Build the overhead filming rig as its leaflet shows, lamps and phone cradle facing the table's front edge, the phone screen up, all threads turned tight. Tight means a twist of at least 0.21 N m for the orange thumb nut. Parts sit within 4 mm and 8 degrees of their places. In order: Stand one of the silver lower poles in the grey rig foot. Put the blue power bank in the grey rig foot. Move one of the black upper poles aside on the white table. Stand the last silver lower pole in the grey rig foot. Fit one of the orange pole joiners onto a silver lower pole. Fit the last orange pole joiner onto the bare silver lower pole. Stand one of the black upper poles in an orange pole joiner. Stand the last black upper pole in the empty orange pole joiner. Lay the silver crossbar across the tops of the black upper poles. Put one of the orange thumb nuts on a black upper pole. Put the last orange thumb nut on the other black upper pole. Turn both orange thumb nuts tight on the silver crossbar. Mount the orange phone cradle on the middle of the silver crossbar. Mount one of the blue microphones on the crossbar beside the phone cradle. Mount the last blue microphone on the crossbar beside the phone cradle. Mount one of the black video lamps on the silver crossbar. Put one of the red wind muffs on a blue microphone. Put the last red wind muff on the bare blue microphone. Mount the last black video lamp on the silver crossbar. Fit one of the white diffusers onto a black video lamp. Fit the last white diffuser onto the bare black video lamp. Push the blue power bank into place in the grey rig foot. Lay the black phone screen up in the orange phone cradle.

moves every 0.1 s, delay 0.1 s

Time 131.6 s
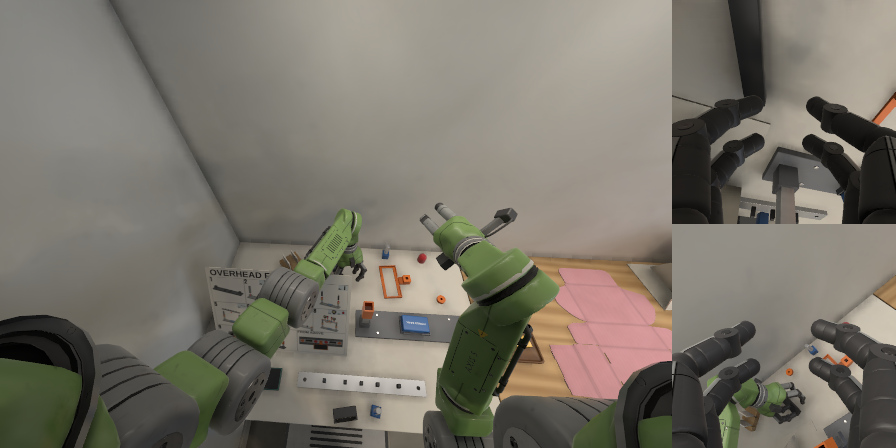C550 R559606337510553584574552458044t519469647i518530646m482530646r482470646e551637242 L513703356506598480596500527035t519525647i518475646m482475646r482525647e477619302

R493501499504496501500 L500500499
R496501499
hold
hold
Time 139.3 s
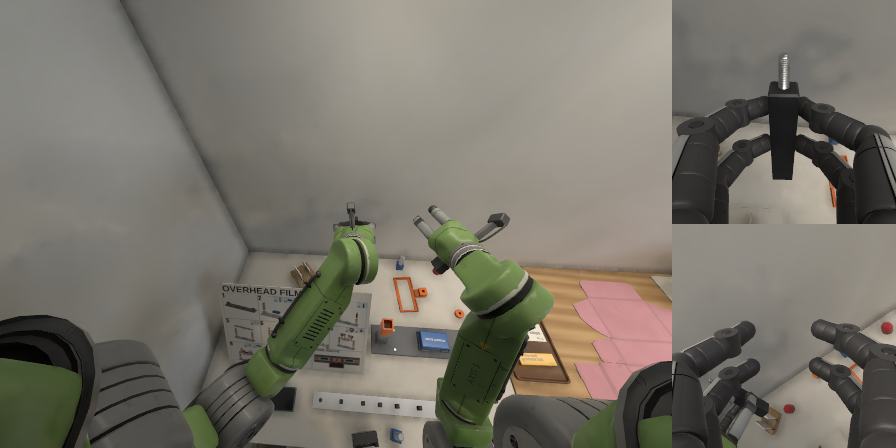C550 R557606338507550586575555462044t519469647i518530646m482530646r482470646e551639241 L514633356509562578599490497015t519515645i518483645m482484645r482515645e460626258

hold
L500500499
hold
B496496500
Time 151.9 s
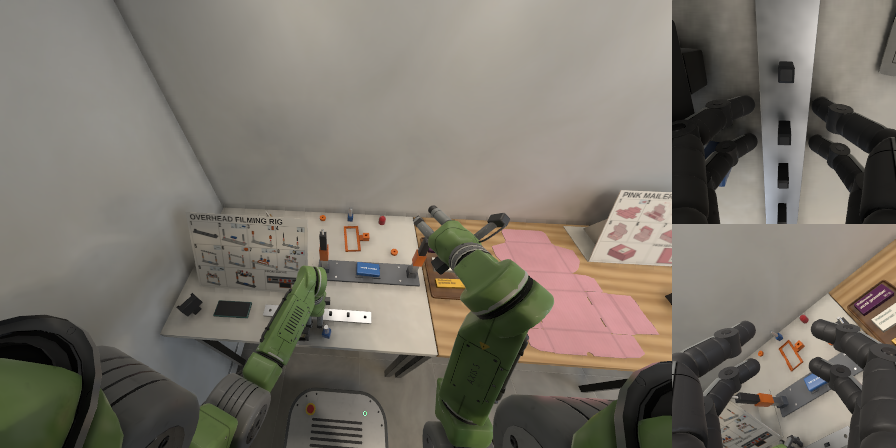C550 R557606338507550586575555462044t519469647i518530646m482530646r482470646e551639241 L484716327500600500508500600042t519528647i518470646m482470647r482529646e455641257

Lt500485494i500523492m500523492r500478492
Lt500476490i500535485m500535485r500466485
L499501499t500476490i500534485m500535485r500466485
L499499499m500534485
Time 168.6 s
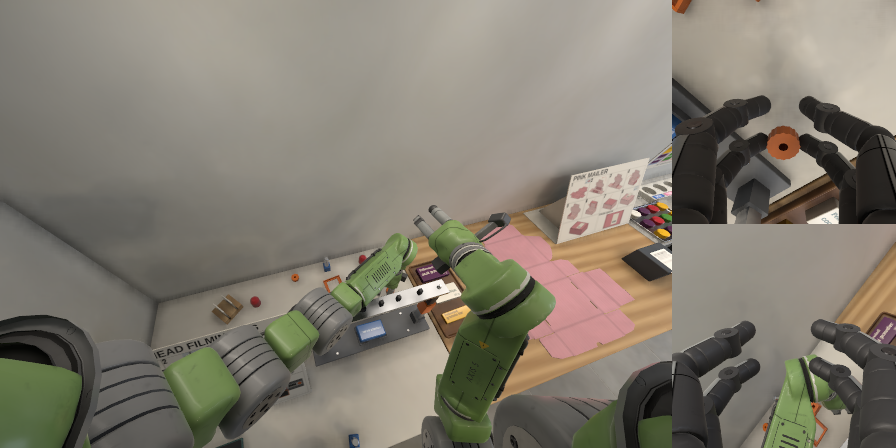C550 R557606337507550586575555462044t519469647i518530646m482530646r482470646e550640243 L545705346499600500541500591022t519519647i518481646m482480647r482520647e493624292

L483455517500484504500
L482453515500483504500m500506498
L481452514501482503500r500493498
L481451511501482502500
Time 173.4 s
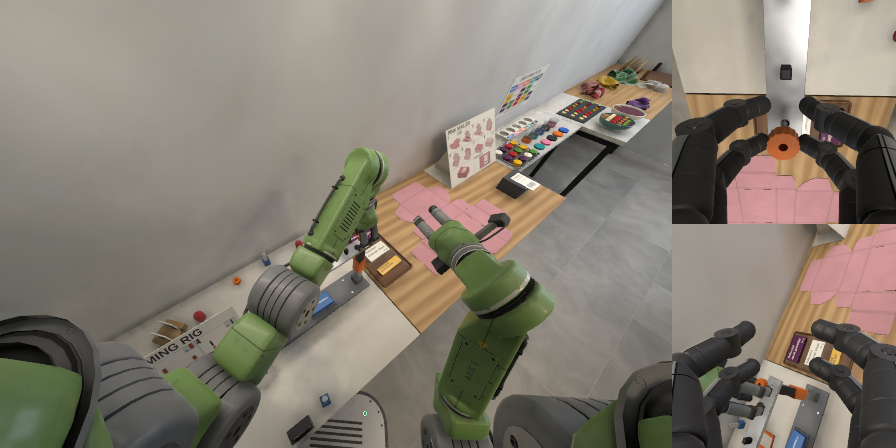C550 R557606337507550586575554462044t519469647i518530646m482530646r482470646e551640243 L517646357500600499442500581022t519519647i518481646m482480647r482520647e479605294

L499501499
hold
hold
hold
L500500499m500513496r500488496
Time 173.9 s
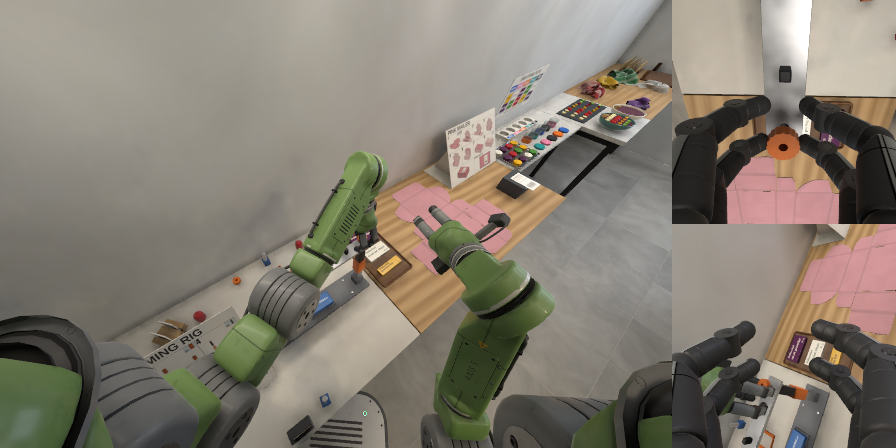C550 R557606337507550586575555462044t519469647i518530646m482530646r482470646e551640243 L517647357500600499442500581022t519519647i518481646m482480647r482520647e479605294

L500501498500500499500
L499502498
L499503499
L499504499m500513495
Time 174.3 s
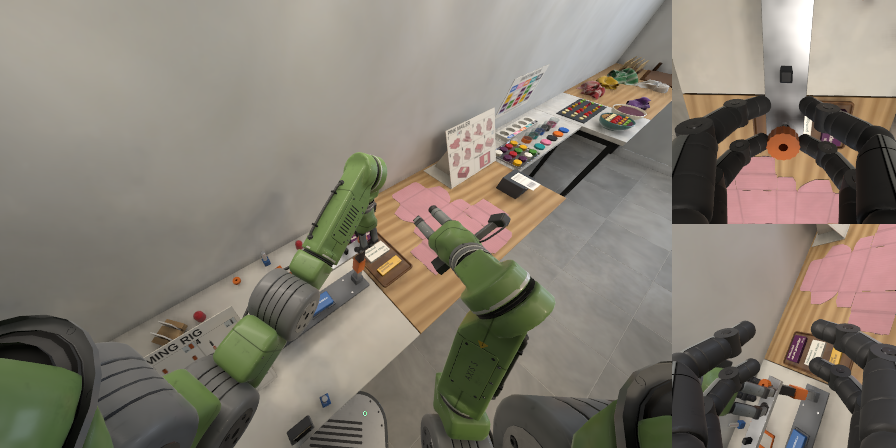C550 R557606337507550586575555462044t519469647i518530646m482530646r482470646e551640243 L517649357500600499442501581022t519519647i518481646m482480647r482520647e478606293

hold
hold
hold
L499501498
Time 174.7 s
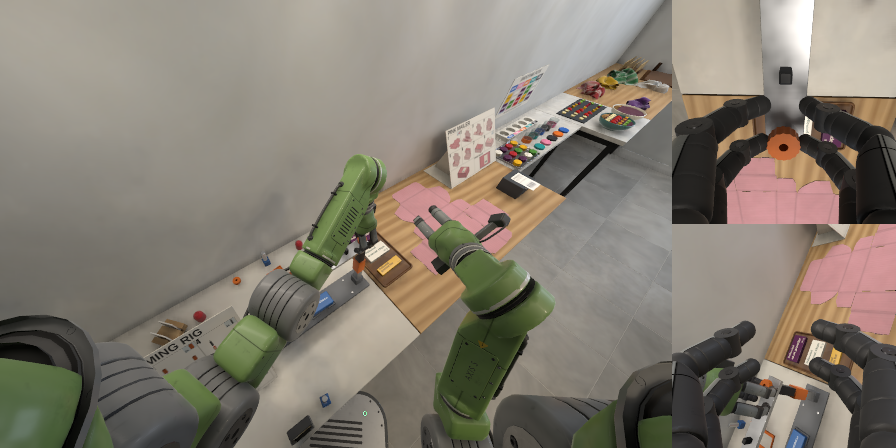C550 R557606337507550586575555462044t519469647i518530646m482530646r482470646e551640243 L517649357500600499442501581022t519519647i518481646m482481646r482520647e478607293

L499503498
L500504499
L500503499t500503500i500497500m500510496r500491496
L499501499t500508500i500491500m500503497r500497497
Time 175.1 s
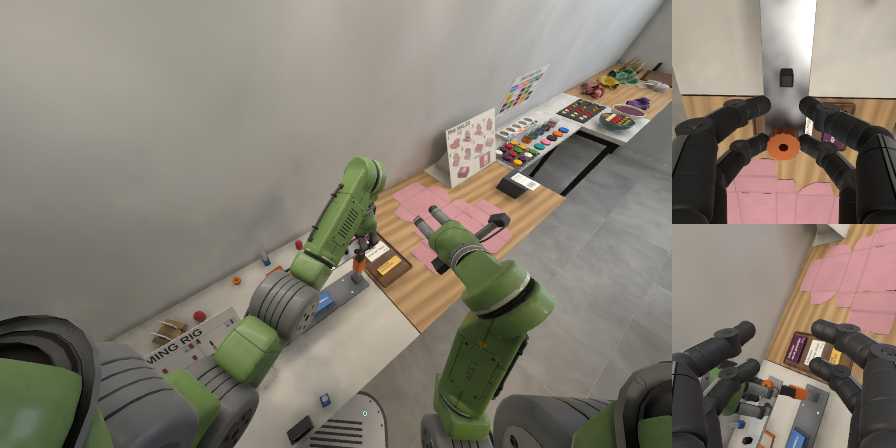C550 R557606337507550586575555462044t519469647i518530646m482530646r482470646e551640243 L517651357501600499442501581023t519520647i518481646m482481646r482520646e478608293

Lt500508500i500491500m500501497r500499497
Lm500499498r500500498
Lm500499499r500501499
Lm500498500r500503500
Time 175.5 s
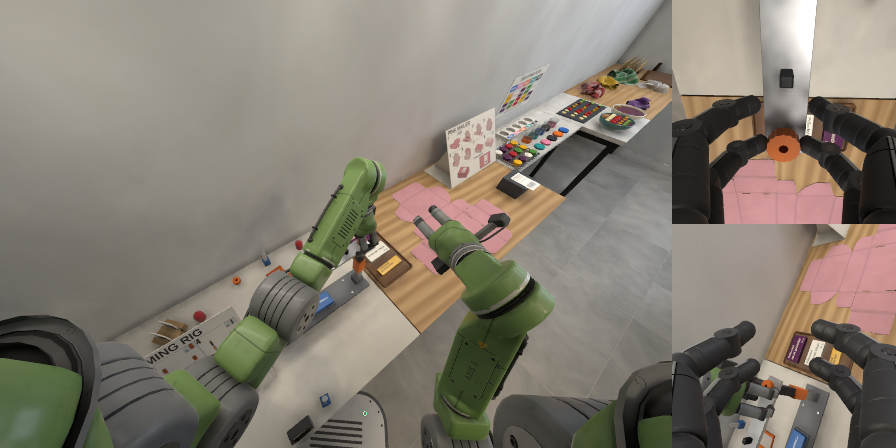C550 R557606337507550586575555462044t519469647i518530646m482530646r482470646e551640243 L517651357500600499442501581040t519528647i518472647m482478644r482522644e478608293

L499498499m500497500r500504501
L499491499m500495502r500505502
L500484501t500501500i500499500m500494502r500505502
L503481511500499500500m500495502r500504501
L506482523500497501500
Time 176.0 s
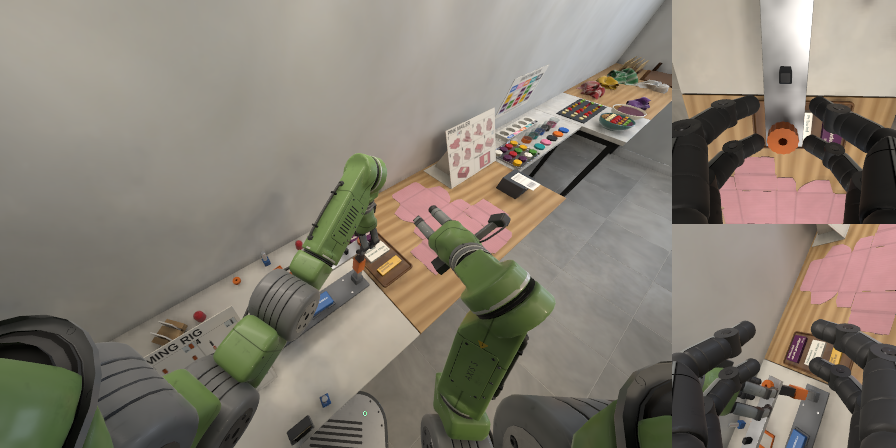C550 R557606337507550586575555462044t519469647i518530646m482530646r482470646e551640243 L518647358501600499442501581040t519528647i518472647m482473646r482527646e479604296

L509488537500495501500
L511495547500494500500
L509500550500493500500
L505504549501492500500
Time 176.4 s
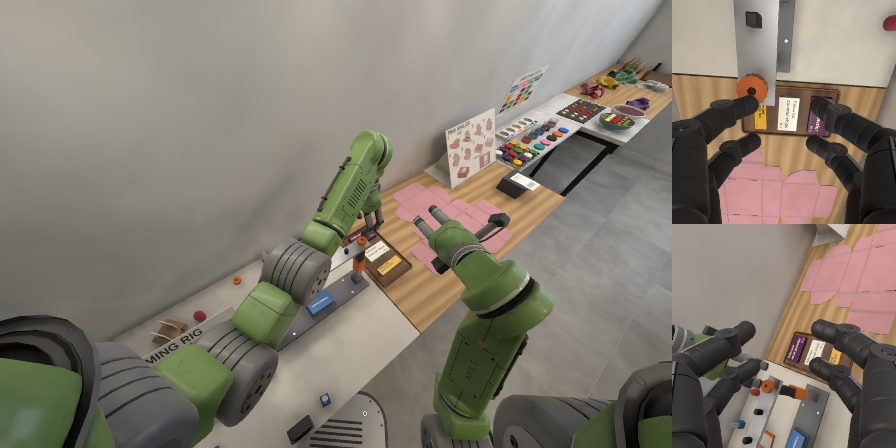C550 R557606337507550586575554462044t519469647i518530646m482530646r482470646e551640243 L522643375499600498436501577041t519529647i518471647m482472647r482529646e486594312

L494512543502489500500
L483520536502486500500
L472528519502485499500
L466533502502486499500
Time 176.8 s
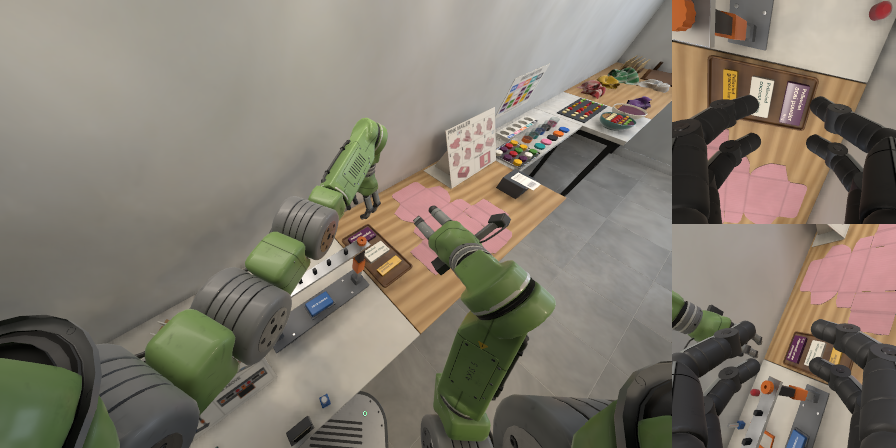C550 R557606337507550586575555462044t519469647i518530646m482530646r482470646e550640243 L518649392498600497424500565042t519529647i518471647m482472647r482529646e485588323

L465536485502488499500
L467532473501490499500
L469529464501492500500
L473527461501493500500
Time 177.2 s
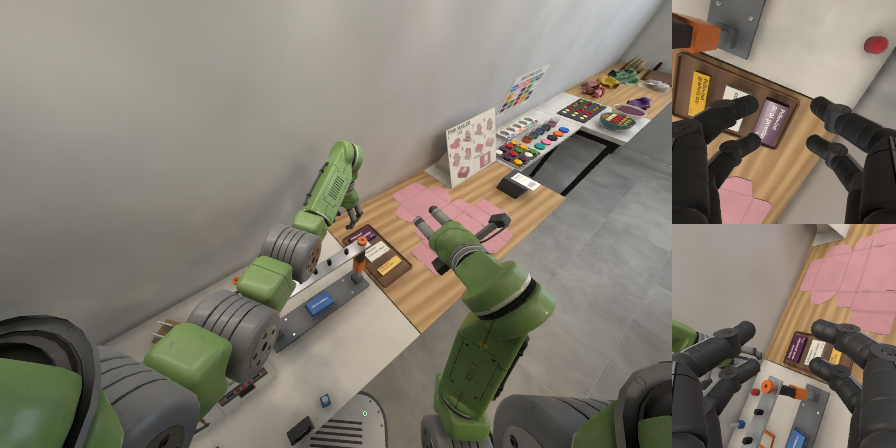C550 R557606337507550586575554462044t519469647i518530646m482530646r482470646e551640243 L504664385500600499414500551042t519529647i518471647m482472647r482529646e476611311

L477523464500495500500
L481519471499496500500
L487514480499497500500
L492509487
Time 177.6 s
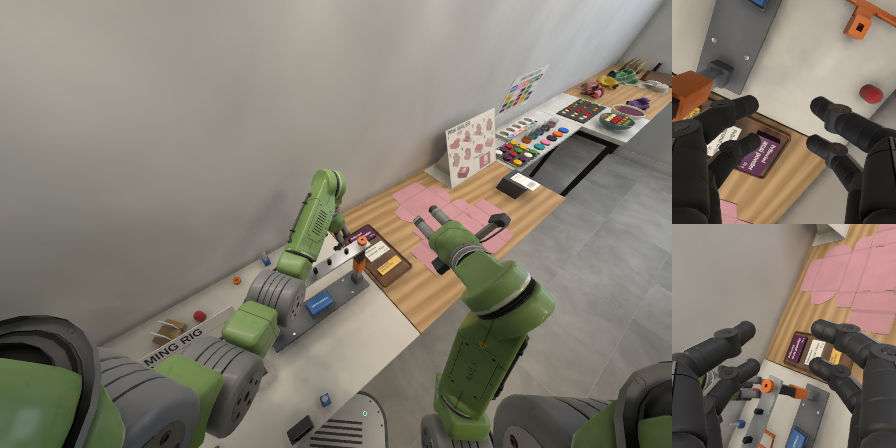C550 R557606337507550586575555463044t519469647i518530646m482530646r482470646e551640244 L496672373500600500411500545042t519529647i518471647m482472647r482529646e470622301

L496504493
hold
L500499499500499500500
hold
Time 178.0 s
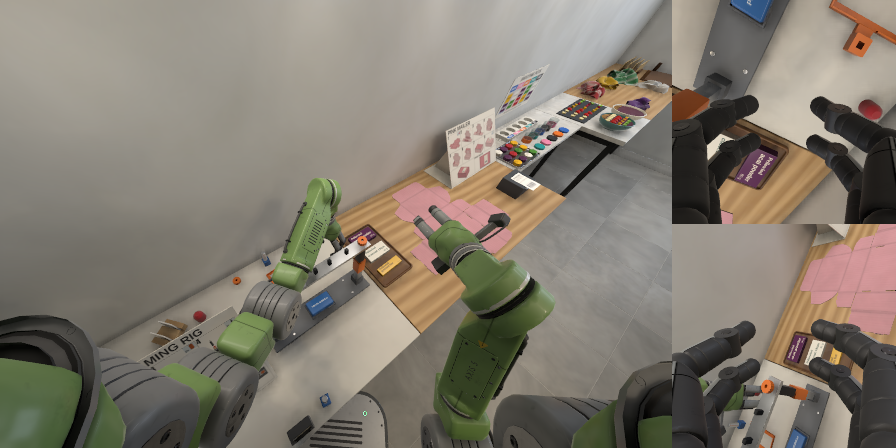C550 R557606337507550586575554462044t519469647i518530646m482530646r482470646e551640243 L494675369500600499410500543042t519529647i518471647m482472647r482529646e469625297

hold
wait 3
L500500500
hold
hold
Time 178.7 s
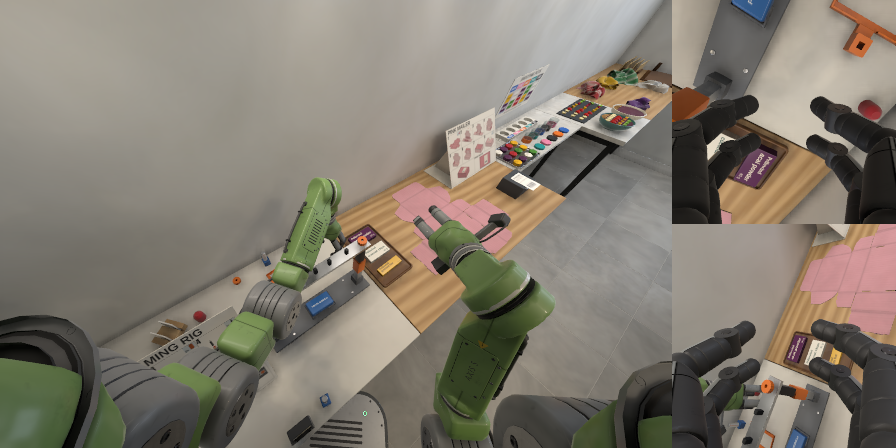C550 R557606337507550586575554462044t519469647i518530646m482530646r482470646e551640243 L494675370500600499410500543042t519529647i518471647m482472647r482529646e469625298

hold
B500501503
B498504515
B495508531
B493512547
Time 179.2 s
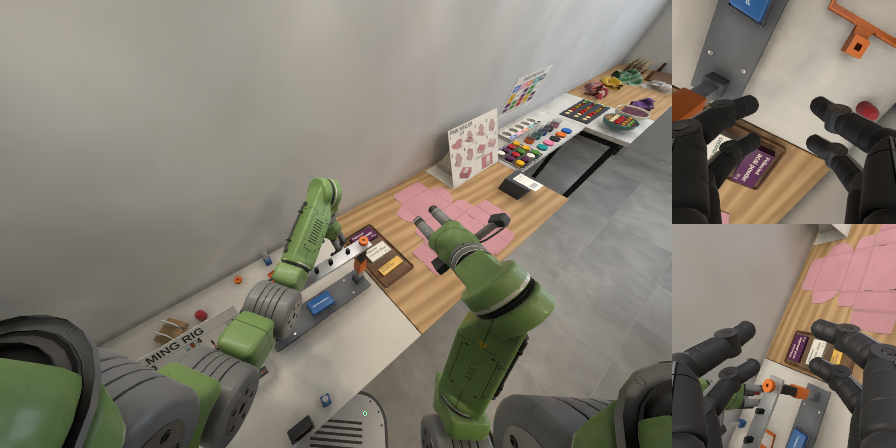C550 R557606337507550586575555462044t519469647i518530646m482530646r482470646e550640243 L493675370500600499410500543042t519529647i518471647m482472647r482529646e468625298

B491515559
B490517565
B490518566
B491516561
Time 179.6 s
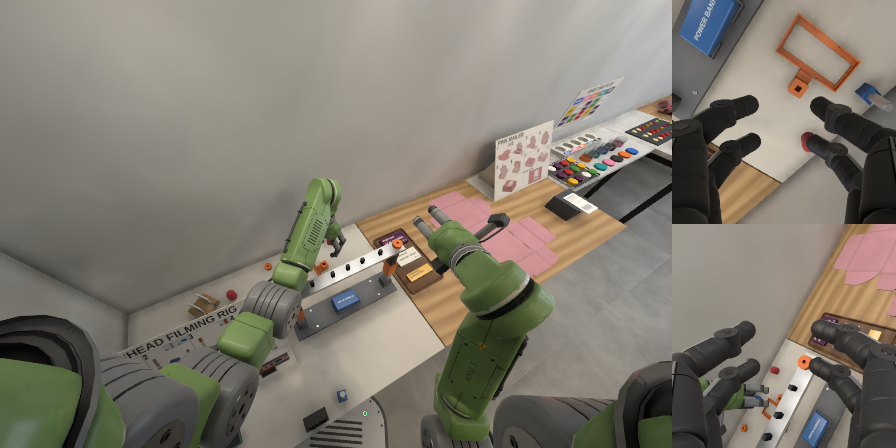C550 R557606337507550586575554463044t519469647i518530646m482530646r482470646e551640243 L493675369500600499410500543042t519529647i518471647m482472647r482529646e468625297

B492513552
B494510537
B497505520
hold
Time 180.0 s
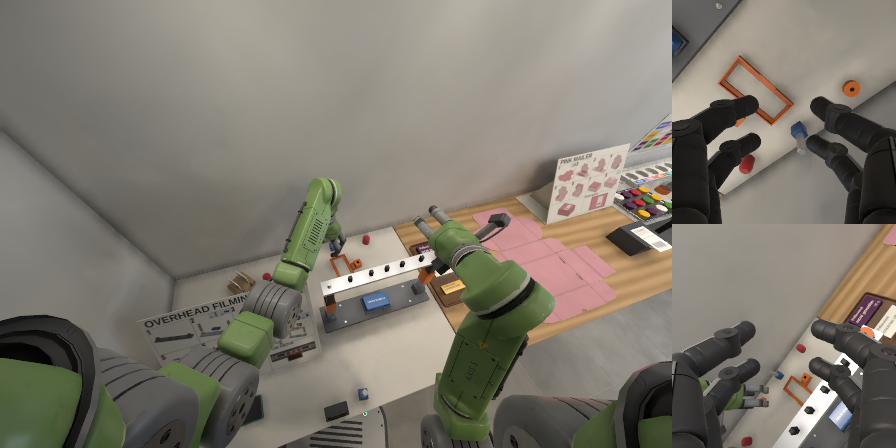C550 R557606337507550586575554462044t519469647i518530646m482530646r482470646e552640244 L494675370501600500410501543042t519529647i518471647m482472647r482529646e470625298

hold
hold
hold
hold
